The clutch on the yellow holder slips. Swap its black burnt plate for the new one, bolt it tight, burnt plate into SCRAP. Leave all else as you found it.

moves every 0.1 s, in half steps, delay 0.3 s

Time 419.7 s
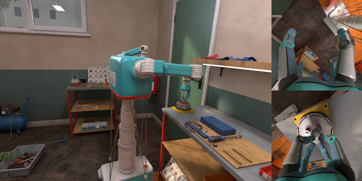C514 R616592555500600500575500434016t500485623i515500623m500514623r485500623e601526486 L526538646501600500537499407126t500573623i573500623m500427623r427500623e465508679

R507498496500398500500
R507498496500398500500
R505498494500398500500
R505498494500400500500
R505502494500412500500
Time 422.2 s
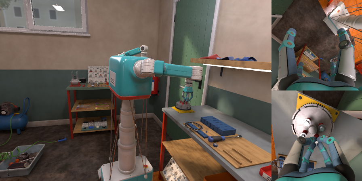C514 R621596552500600500591500459007t500490622i510500622m500510622r489500623e601528484 L525538645501600500537499407126t500573623i573500623m500427623r427500623e465508679

R496502501501610502500i481500488m500481488r521500487
R496502501500610500500t500513492i480500487m500480487r522500486
R496502501500610500500t500514491i479500485m500479486r523500485
R496502501500608500500
R496502501500610500500i479500486
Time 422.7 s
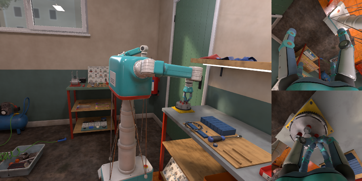C514 R621596552500600500511500401007t500490622i510500622m500510622r489500623e601529484 L526538645501600500537499407126t500573623i573500623m500427623r427500623e465508679

R496502501500610500500i478500485
R498502501502610499500t500514491m500478485r524500484
R498502501502610499500
R498502501500610500500
R498502501500610500500e500498500
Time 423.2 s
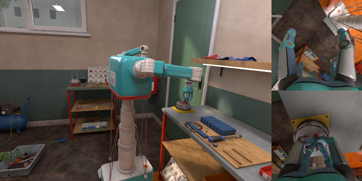C514 R620596552500600500420500440006t500490622i510500622m500510622r489500623e601530484 L525538645501600500537499407126t500573623i573500623m500427623r427500623e465508679

R498502501500608500500
R498502501500610500500
R498500501500610500500
R498500501500610500500i477500484
R500500500500610500500
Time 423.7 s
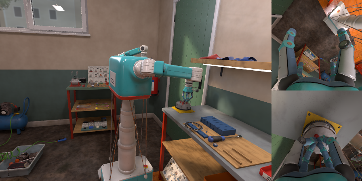C514 R620596552500600500407500538006t500490622i510500622m500510622r489500623e601530484 L525538645501600500537499407126t500573623i573500623m500427623r427500623e465508679

R500500500500610500500
R500500500498602501500
R498500501498564501500
R498500499499522498500
hold
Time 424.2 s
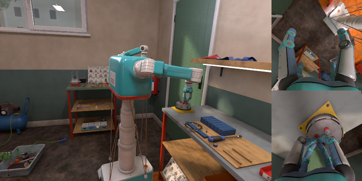C514 R620596552500600500489500599006t500490622i510500622m500510622r489500623e601531484 L525538645501600500537499407126t500573623i573500623m500427623r427500623e465508679

hold
R499498498m500478485
R499496498t500510494i483500490m500483490r518500489
R499494498t500502499i495500497m500495497r506500496
R499492498500492500500t500496501i504500501m500503501r497500500
R500492500500454500500t500495501i505500501m500505501r496500500
R498494501500414500500t500495501i506500501m500505501r495500501
R498498501500396500500t500498501i503500501r497500501
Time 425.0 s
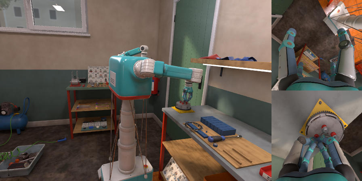C514 R620596552500600500492500600007t500489622i510500622m500510622r489500623e601531483 L526538646501600500537499407126t500573623i573500623m500427623r427500623e465508679

R498498501500392500500i501500500m500501500r499500500
R499496498500392500500t500501500
R499496498500392500500
R499498498500392500500
R498498501500392500500
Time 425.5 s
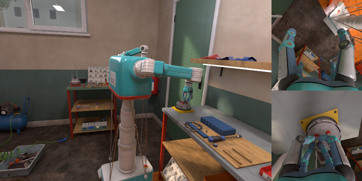C514 R620595552500600500414499551017t500485624i515500623m500515623r485500623e601530484 L526538646501600500537499407126t500573623i573500623m500427623r427500623e465508679

R498498501500392500500
R498498501500390500500
R498498499502392499500
R498496499502392499500
R499496498500390500500
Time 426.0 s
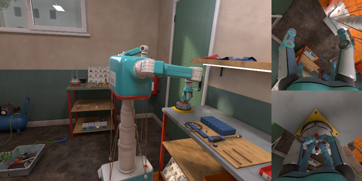C514 R620596552499600500412499452016t500485623i515500623m500515623r485500623e601529484 L526538646501600500537499407126t500573623i573500623m500427623r427500623e465508679

R500498500500390500500
R498498501500392500500
R498496501500392500500
R499496498500392500500
R499498498500390500500
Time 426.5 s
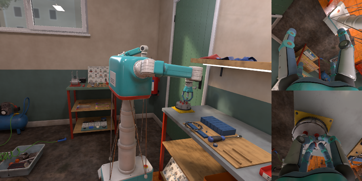C514 R620596552499600500486500401016t500485623i515500623m500515623r485500623e601529484 L526538646501600500537499407126t500573623i573500623m500427623r427500623e465508679

R498498501502392499500
R498496501502392499500
R499496498500392500500
R499496498500392500500
R498498501500390500500
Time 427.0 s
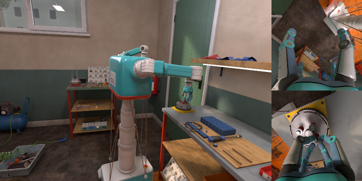C514 R620596552500600500578500437016t500485623i515500623m500515623r485500623e601528484 L526538646501600500537499407126t500573623i573500623m500427623r427500623e465508679

R498498501500390500500
R498498499500392500500
R499498498500392500500
R499498498500392500500
R498496501500398500500
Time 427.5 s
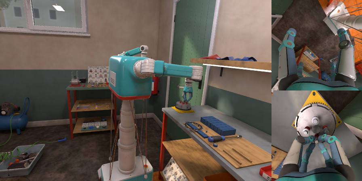C514 R620595552500600500594500535016t500485623i515500623m500515623r485500623e601527484 L526538646501600500537499407126t500573623i573500623m500427623r427500623e465508679

R498496501500438500500
R498498501500478500500
hold
hold
R499502498t500504500i496500500m500496500r503500500
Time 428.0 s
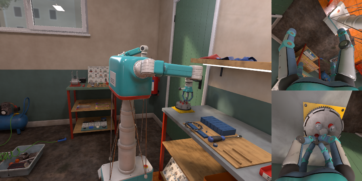C514 R620595552500600500540500592016t500485623i515500623m500515623r485500623e601527484 L526538646501600500537499407126t500573623i573500623m500427623r427500623e465508679

R498506499500508500500t500505498i493500497m500493497r506500498
R498504499500546500500t500515491i479500487m500479487r521500488
R498500501500588500500t500513492i482500489m500482489r518500489
R498500501500606500500t500509495i487500492m500486492r514500492
R498500499500610500500t500510495i485500491m500485491r515500491
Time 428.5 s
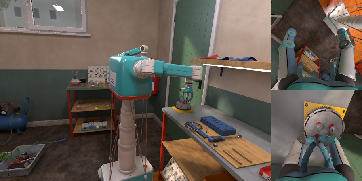C514 R620596552500600500546500589010t500488623i511500622m500512622r488500622e601528484 L526538645501600500537499407126t500573623i573500623m500427623r427500623e465508679

R498500499500610500500i484500491m500484491r516500491
R498500499500610500500t500511494i483500490m500483490r518500490
R498500499500610500500t500512493i482500489m500482489r519500489
R498500499500610500500t500513492i481500487m500480487r520500487
R498500501501610502500i480500486m500479486r521500486
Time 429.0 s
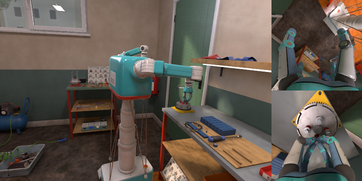C514 R620596552500600500600500510007t500490622i510500622m500511622r489500622e601528484 L526538646501600500537499407126t500573623i573500623m500427623r427500623e465508679

R498500501501610502500t500514491i479500485m500478485r522500485
R498500499500610500500t500515490i478500484m500477484r523500484
R496500501500610500500t500516490i476500483m500476483r524500483
R496500501500610500500t500517489i475500482m500475482r525500482
R496500501500610500500i475500481m500474481r526500481
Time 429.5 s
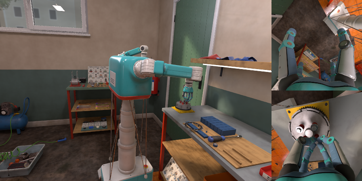C514 R621596552500600500559500419006t500490622i510500622m500511622r489500622e601529484 L526538645501600500537499407126t500573623i573500623m500427623r427500623e465508679

R496500501500610500500t500518488i474500480m500473480r527500480
R498500501502610499500t500519487i473500479m500472479r528500479
R498500501502610499500i472500478m500472478r529500478
R498500501502610499500t500520485i471500476m500471476r530500476
R498500501500610500500
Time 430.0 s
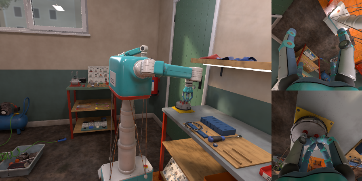C514 R620596552500600499461499408006t500491622i510500622m500511622r489500622e601530484 L526538645501600500537499407126t500573623i573500623m500427623r427500623e465508679

R498500501500610500500
R498500501502610499500
R498500501502610499500i470500475m500470475r530500475
R498500501500610500500
R498500501500610500500
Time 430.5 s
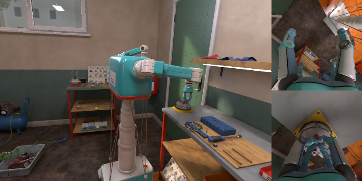C514 R620596552500600500401500487006t500491621i510500622m500510622r489500622e601531484 L526538646501600500537499407126t500573623i573500623m500427623r427500623e465508679

R498500501499610498500e501498502
R498500501499610498500
R498500501500610500500
R500500500500602500500
R500500500500564500500
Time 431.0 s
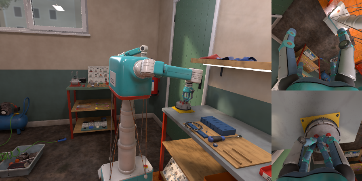C514 R620596552500600500447500585006t500491621i510500622m500510622r489500622e601531484 L525538645501600500537499407126t500573623i573500623m500427623r427500623e465508679

hold
hold
hold
R498498501t500519487i472500478m500472478r528500478
R498494501t500510494i483500489m500483489r517500489
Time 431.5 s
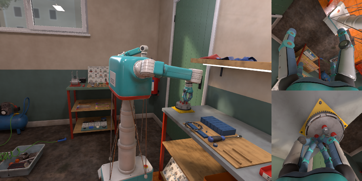C514 R620596552500600501492499600006t500491621i510500622m500510622r489500622e601532483 L526538645501600500537499407126t500573623i573500623m500427623r427500623e465508679

Rt500499500i498500499m500498499r502500499
R499492498499494498500t500494502i505500501m500504501r496500501
R499492498499456498500t500494502m500505501
R498494501500414500500t500495501i506500501m500505501r496500501
R498498501500394500500t500498501i502500501m500502501
R499498498500392500500t500501500r499500500
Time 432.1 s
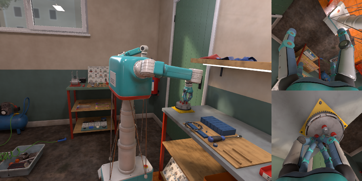C514 R620596552500600501486499599011t500487623i512500622m500512622r487500622e601532483 L526538646501600500537499407126t500573623i573500623m500427623r427500623e465508679

R499498498500392500500t500501500
R498496501500392500500r501500500
R498496501499392498500
R499498498499390498500
R499498498500390500500
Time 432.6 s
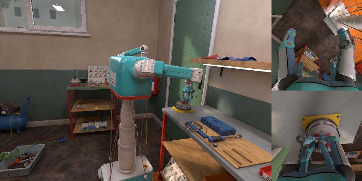C514 R620596552500600500409499542016t500485623i515500623m500515623r485500623e601531484 L526538645501600500537499407126t500573623i573500623m500427623r427500623e465508679

R499496498500392500500
R498496501500392500500
R498498501500392500500
R498498499500392500500
R499498498500392500500
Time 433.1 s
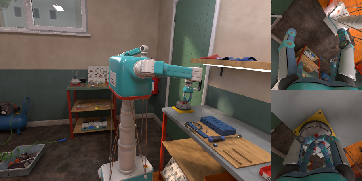C514 R620596552500600500418500443016t500485623i515500623m500515623r486500623e601529484 L526538646501600500537499407126t500573623i573500623m500427623r427500623e465508679

R500498500500390500500
R498496501500392500500
R498496499500392500500
R499496498500390500500
R500498500500390500500
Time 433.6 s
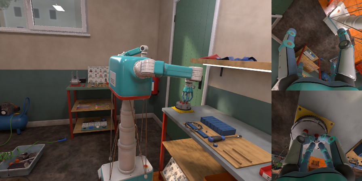C514 R620596552500600499517500401016t500485623i515500623m500515623r486500623e601529484 L526538646501600500537499407126t500573623i573500623m500427623r427500623e465508679

R498498501500392500500
R498496501500392500500
R499496498500392500500
R499498498500392500500
R498498499500392500500
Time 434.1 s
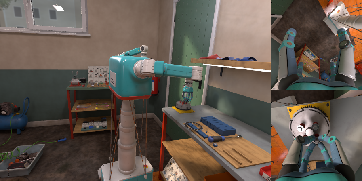C514 R620596552500600500593500464016t500485623i515500623m500515623r486500623e601528484 L526538646501600500537499407126t500573623i573500623m500427623r427500623e465508679

R498498501500392500500
R498498501500392500500
R498496499500390500500
R499496498500398500500
R500498500500438500500
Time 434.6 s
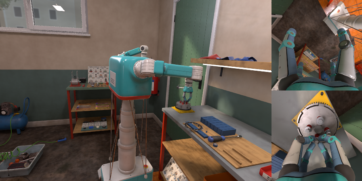C514 R620596552501600500584500554016t500485623i515500623m500515623r486500623e601528484 L526538646501600500537499407126t500573623i573500623m500427623r427500623e465508679

R498498501500478500500
hold
hold
R498502499t500504500i496500500m500496500r504500500
R498506499500508500500t500509496i488500494m500488494r512500494
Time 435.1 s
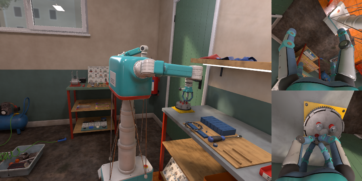C514 R620596552500600500539500592016t500485623i515500623m500515623r486500623e601527484 L526538646501600500537499407126t500573623i573500623m500427623r427500623e465508679

R498504501500546500500t500503500i496500500m500496500r503500500
R498500501500588500500t500505497i493500496m500492496r508500496
R498502499500606500500t500505497i493500496m500492496r508500496
R498502499501608502500i492500496m500491495r509500495
R498502499501610502500t500506497i490500495m500490494r511500494
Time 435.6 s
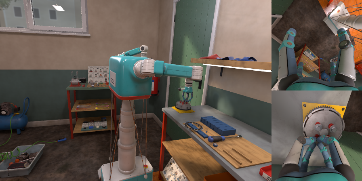C514 R620596552501600500561499580008t500489623i510500622m500510623r489500623e601528484 L525538645501600500537499407126t500573623i573500623m500427623r427500623e465508679

R498502499500610500500t500507496i489500494m500489493r512500493
R498502499500610500500t500508496i488500493m500487493r513500493
R498502499501610502500t500508495i487500492m500486492r514500492
R498502499501610502500t500509495i486500491m500485491r516500491
R498502499500610500500t500510494i484500490m500484490r517500490
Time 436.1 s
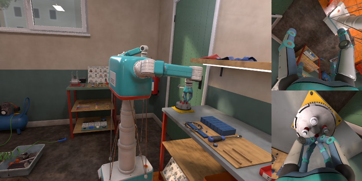C514 R620596552501600500599499489007t500490622i510500622m500510622r489500622e601529484 L525538646501600500537499407126t500573623i573500623m500427623r427500623e465508679

R498502499500610500500t500511494m500483489r518500489
R498502501501610502500t500511493i482500488m500481488r519500488
R498502501501610502500t500512493i481500488m500480487r520500487
R496500501500612500500t500513492i480500487m500479486r521500486
R496500501500610500500i479500486m500478485r523500485
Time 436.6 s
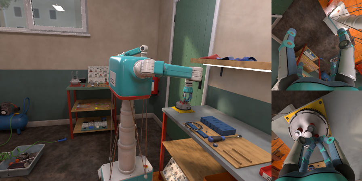C514 R620596552500600500542500409006t500491622i510500622m500510622r489500622e601529484 L525538645501600500537499407126t500573623i573500623m500427623r427500623e465508679

R498502501502608499500t500514491i478500485m500477484r524500484
R498500501502610499500t500515490i477500483m500476483r525500483
R498500501500612500500t500516489i476500482m500475481r526500481
R498500501500610500500i475500481m500474480
R498500501500610500500t500517489i474500481r527500480
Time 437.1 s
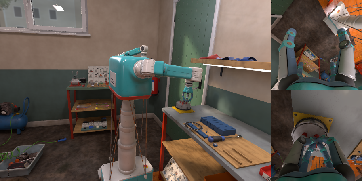C514 R620596552500600500443500418006t500491622i510500622m500510622r489500622e601530484 L525538645501600500537499407126t500573623i573500623m500427623r427500623e465508679

R498500501500610500500t500517488i473500480m500473479r528500479
R498500501500610500500t500518488i473500479m500472478r528500478
R498500501499610498500
R498500501499610498500m500472479
R498500501500610500500
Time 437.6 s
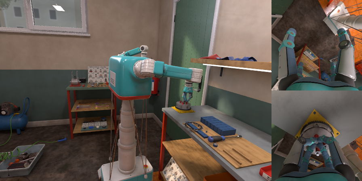C514 R620596552499600500402499518006t500491621i510500622m500510622r489500622e601532484 L526538645501600500537499407126t500573623i573500623m500427623r427500623e465508679

R498500501500610500500
R498500501500610500500
R498500501500602500500
R500500500500564500500
hold
